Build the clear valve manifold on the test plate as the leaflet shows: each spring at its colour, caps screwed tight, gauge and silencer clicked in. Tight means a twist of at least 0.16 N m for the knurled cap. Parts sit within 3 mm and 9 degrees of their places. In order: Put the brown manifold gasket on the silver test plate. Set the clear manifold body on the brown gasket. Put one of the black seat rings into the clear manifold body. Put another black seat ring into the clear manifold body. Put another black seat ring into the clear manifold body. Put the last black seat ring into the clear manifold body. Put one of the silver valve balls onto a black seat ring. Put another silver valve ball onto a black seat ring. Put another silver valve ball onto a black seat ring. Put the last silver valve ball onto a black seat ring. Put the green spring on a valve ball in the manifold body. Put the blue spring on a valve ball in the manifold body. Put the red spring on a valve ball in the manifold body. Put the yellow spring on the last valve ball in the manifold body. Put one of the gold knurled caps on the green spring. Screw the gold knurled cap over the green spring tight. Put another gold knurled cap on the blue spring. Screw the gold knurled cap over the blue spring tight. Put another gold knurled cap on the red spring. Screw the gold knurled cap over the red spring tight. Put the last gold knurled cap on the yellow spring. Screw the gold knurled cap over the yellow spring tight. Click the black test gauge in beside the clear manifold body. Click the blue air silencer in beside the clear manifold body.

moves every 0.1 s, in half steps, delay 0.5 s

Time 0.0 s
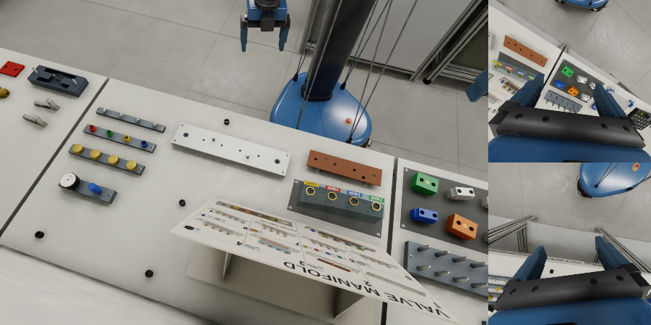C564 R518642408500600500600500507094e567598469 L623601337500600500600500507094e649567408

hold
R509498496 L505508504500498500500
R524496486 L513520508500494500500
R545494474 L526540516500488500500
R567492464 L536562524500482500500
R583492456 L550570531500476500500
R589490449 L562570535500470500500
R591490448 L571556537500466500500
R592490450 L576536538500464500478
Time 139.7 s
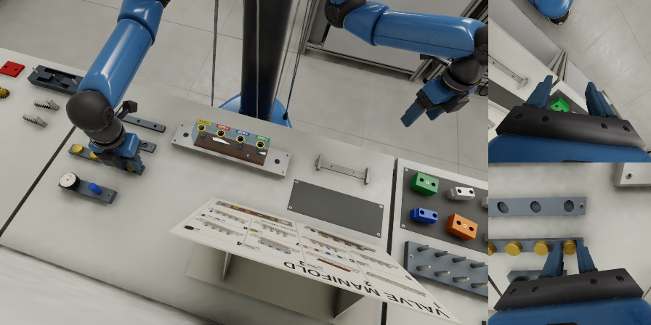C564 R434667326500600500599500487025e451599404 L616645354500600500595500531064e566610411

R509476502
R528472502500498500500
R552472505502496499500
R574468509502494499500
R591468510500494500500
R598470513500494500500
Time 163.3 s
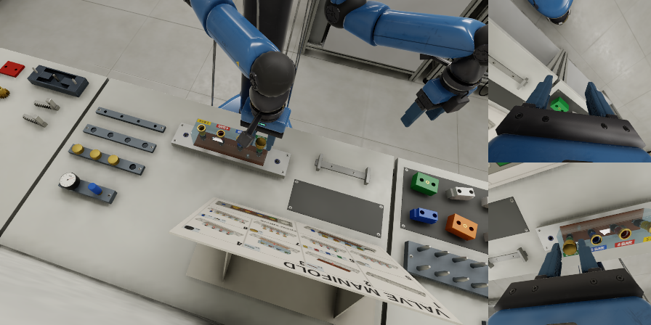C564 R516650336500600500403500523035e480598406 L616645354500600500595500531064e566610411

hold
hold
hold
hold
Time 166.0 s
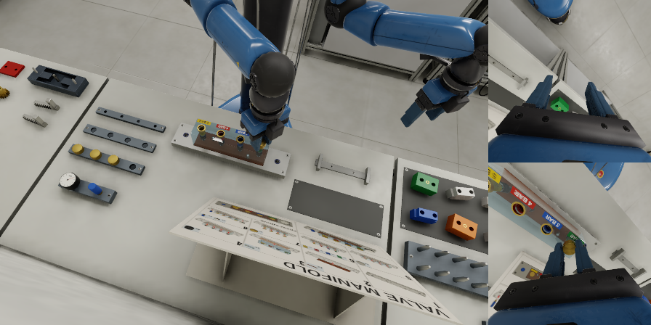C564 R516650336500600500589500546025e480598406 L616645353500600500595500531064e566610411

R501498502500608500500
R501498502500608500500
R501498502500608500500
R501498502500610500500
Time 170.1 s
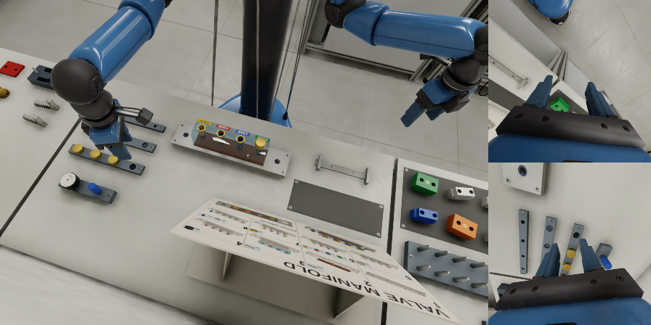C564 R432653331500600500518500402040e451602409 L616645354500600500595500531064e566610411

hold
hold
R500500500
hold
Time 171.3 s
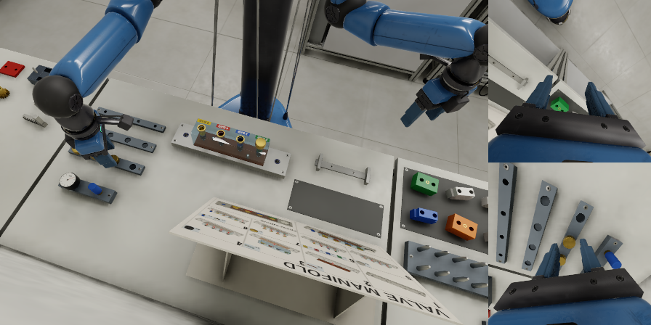C564 R421663330500600500531500405040e446600406 L616645354500600500595500531064e566610411

hold
R500500500499500498460
hold
R500498500500500500500
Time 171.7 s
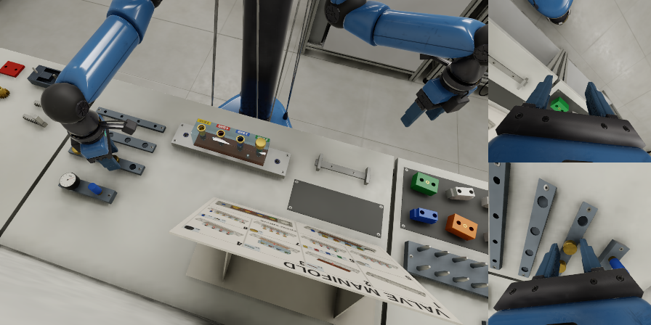C564 R422667330500600500531500405040e446600406 L616645354500600500595500531064e566610411

hold
hold
hold
hold
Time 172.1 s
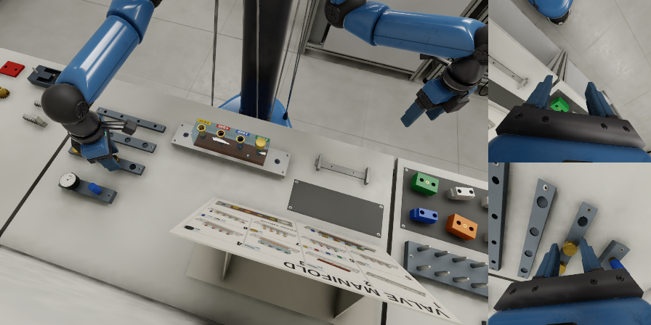C564 R422668330500600500531500405040e446600406 L616645354500600500595500531064e566610411

hold
R502488499
R507476502500498500500
R524472503500490500500
R545474505500480500500
R567472507500472500500
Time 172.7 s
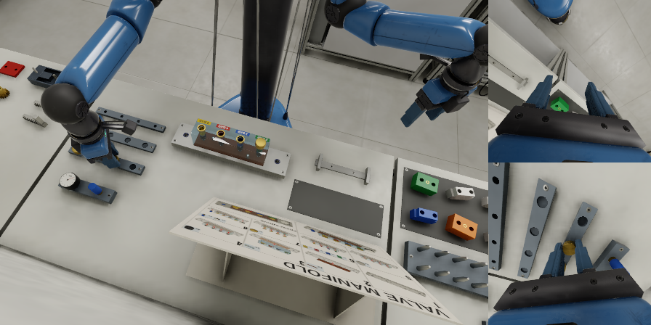C564 R422667330500600500531500405025e446600406 L616645354500600500595500531064e566610411

R580472509500466500500
R586474510502464499500
R586474510502464499500
R586472510500462500500
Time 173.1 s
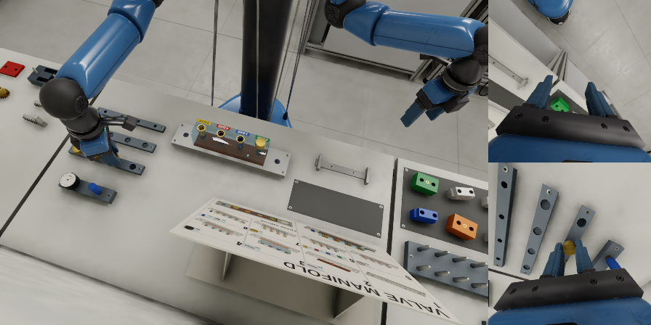C564 R424664331500600500534500406025e447600407 L616645353500600500595500531064e566610411

R586472510499462498500
R587474512501464498500
R586472510502464499500
R586472510500462500500
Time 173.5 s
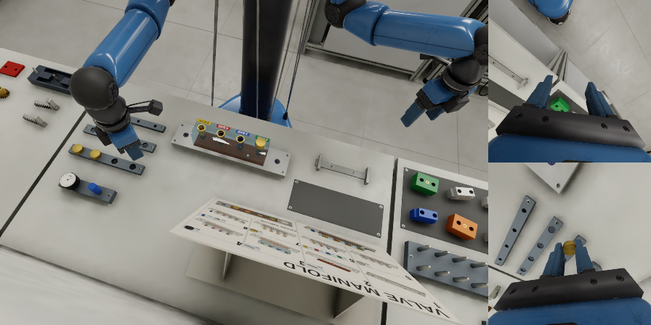C564 R440658332500600500556500417025e454603411 L616645354500600500595500531064e566610411

R586472510500462500500
R586474510500464500500
R586472510499464498500
R586472510501464498500
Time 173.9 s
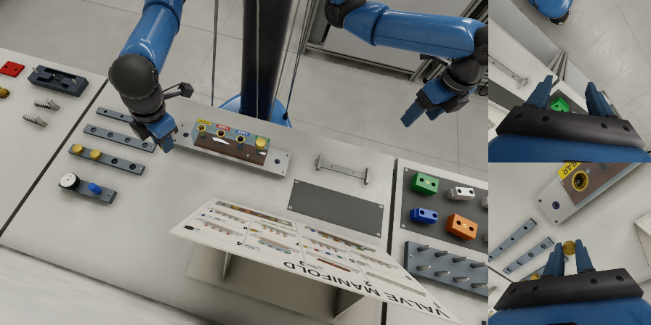C564 R460652335500600500577500436025e459604414 L616645354500600500595500531064e566610411

R584474510502464499500
R576484509500468500500
R565496508499472498500
R545516505499480498500
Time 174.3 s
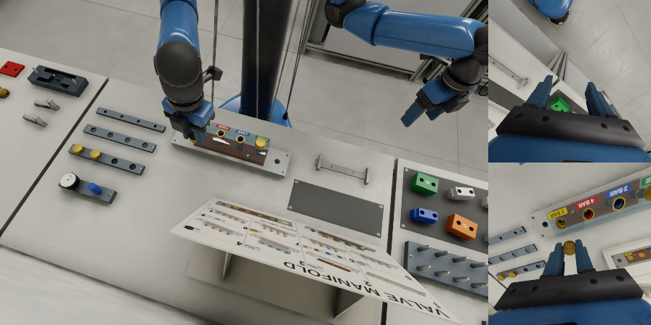C564 R479646337499600500592501461025e465604414 L616645354500600500595500531064e566610411

R526532503500490500500
R509528502500496500500
R502516501
R500508500
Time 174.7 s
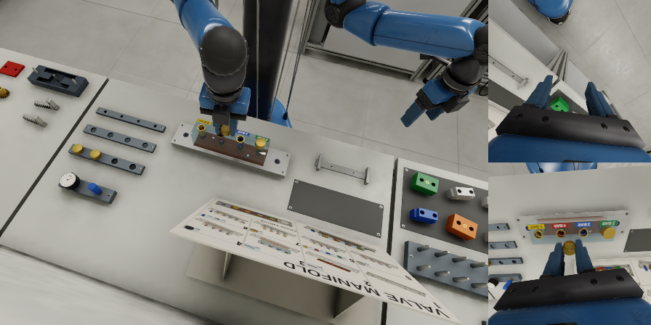C564 R497641339499600500599501486025e472602412 L616645354500600500595500531064e566610411

hold
hold
hold
R498504501
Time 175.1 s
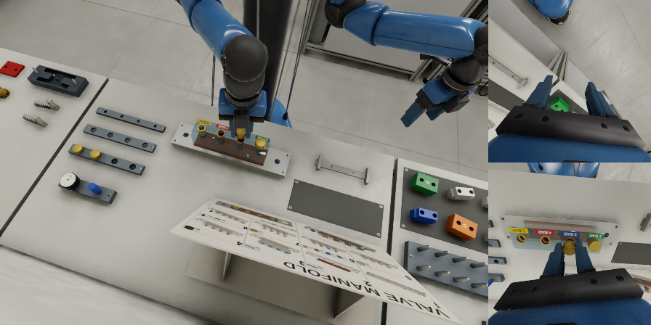C564 R504646340500600500600500496025e474602412 L616645354500600500595500531064e566610411

R498510501
R500512500
R500510500
hold
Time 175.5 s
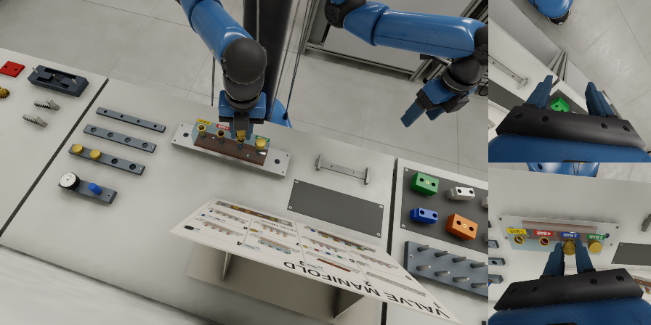C564 R504647340500600500600500496025e474602412 L616645354500600500595500531064e566610411

hold
R501502502500540500500
R501502502500580500500
R501502502500594500500
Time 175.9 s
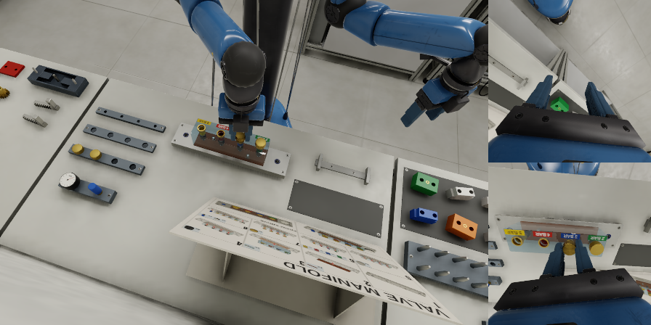C564 R504649339500600500600500496025e474602412 L616645354500600500595500531064e566610411

R500502500500594500500
R500502500500594500500
R500502500499596498500
R500502500499596498500
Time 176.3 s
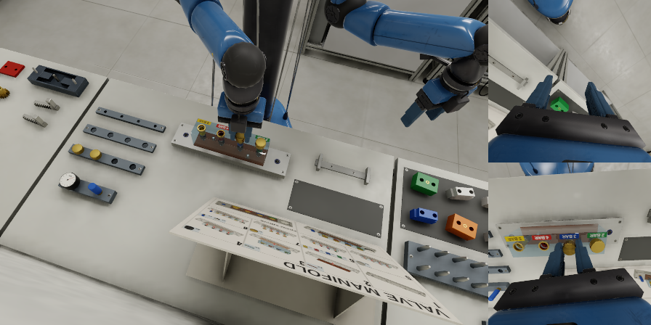C564 R504649339500600500597500476025e474602412 L616645354500600500595500531064e566610411

R500502500500596500500
R500502500500596500500
R500502500500594500500
R500502500500594500500
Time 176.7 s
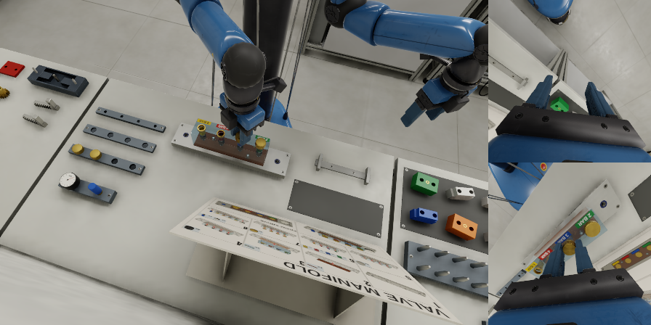C564 R504649339500600500558500418025e474602412 L616645354500600500595500531064e566610411

R500502500500596500500
R500502500500596500500
R500502500500588500500
R500502500500556500500
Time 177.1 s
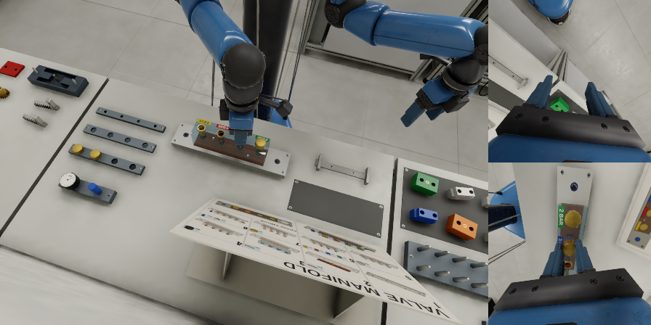C564 R504649339500600500489500401025e474602412 L616645354500600500595500531064e566610411

hold
hold
hold
R500502500500500500510
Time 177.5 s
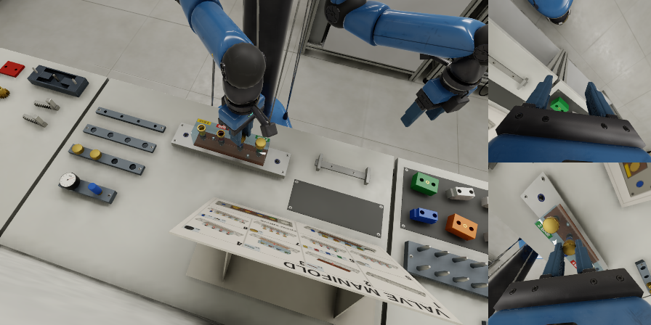C564 R504649339500600500427500432025e474602412 L616645354500600500595500531064e566610411

hold
hold
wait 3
R501498502500476500500
R501498502500432500500
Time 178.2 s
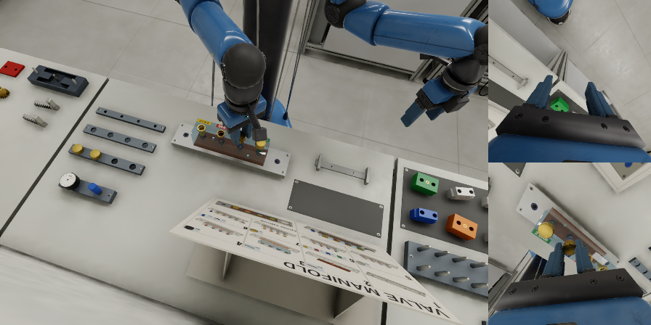C564 R504649339500600500417500445025e474602412 L616645354500600500595500531064e566610411

R500498500500400500500
R500500500500392500500
R500500500500392500500
R498500501500390500500
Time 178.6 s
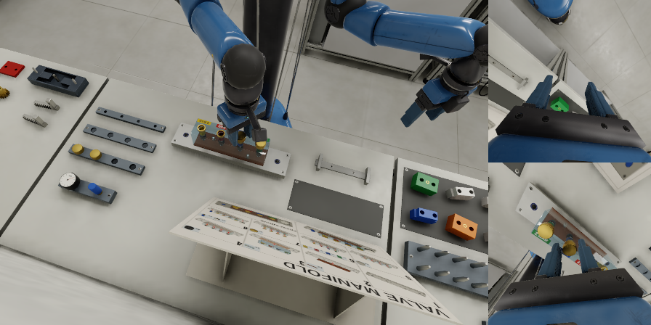C564 R504650339500600500417500445035e474602412 L616645353500600500595500531064e566610411

R498498501500390500500
R500498500500392500500
R500500500500392500500
R500500500500390500500
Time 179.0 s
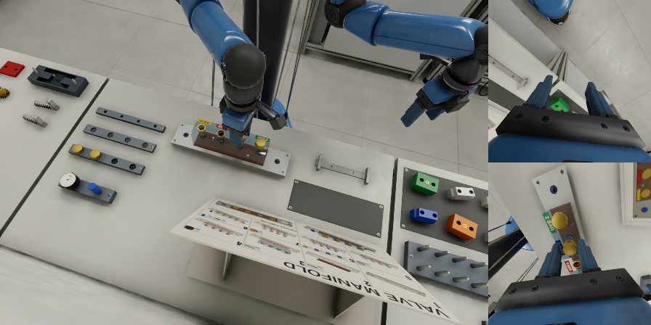C564 R504649339500600500468500405035e474602412 L616645354500600500595500531064e566610411

R500500500500390500500
R500500500500390500500
R501500502500392500500
R501498502500392500500
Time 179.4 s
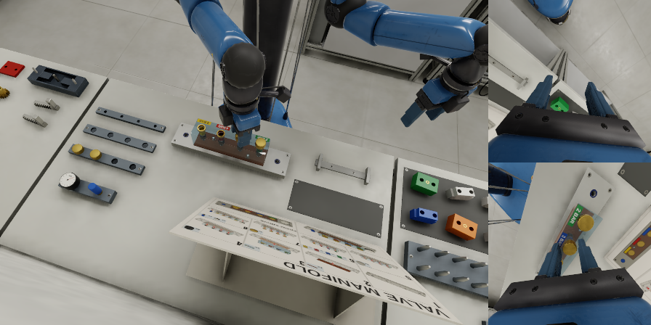C564 R504649339500600500548500412035e473602412 L616645354500600500595500531064e566610411

R500498500501390502500
R500498500501390502500
R500500500500392500500
R500500500500392500500
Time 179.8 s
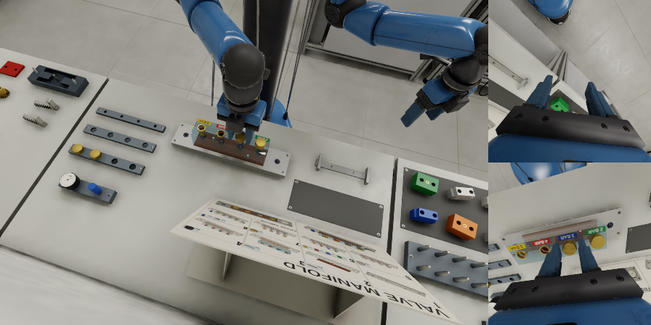C564 R504649339500600500597500477035e473603412 L616645354500600500595500531064e566610411

R498500501500392500500
R500500500500390500500
R500500500500390500500
R500498500500390500500
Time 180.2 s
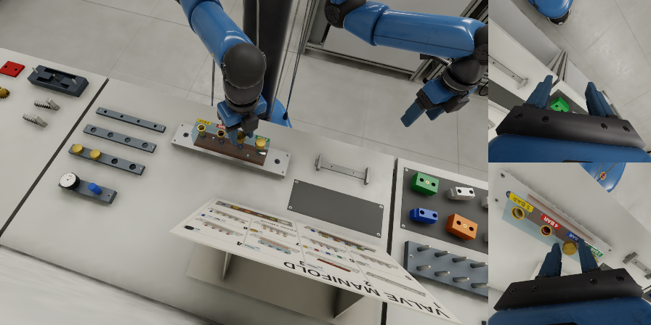C564 R504649339500600500582500557035e474602412 L616645354500600500595500531064e566610411

R500498500500392500500
R500498500500392500500
R500500500500390500500
R500500500500390500500
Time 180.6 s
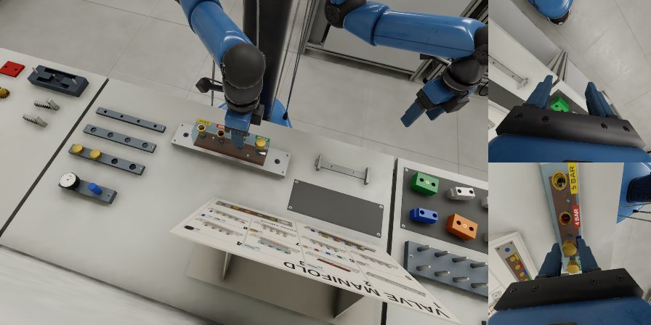C564 R504649339500600500514500599035e474602412 L616645354500600500595500531064e566610411

R501500502500392500500
R501498502498392501500
R500498500500416500500
R500500500500460500500
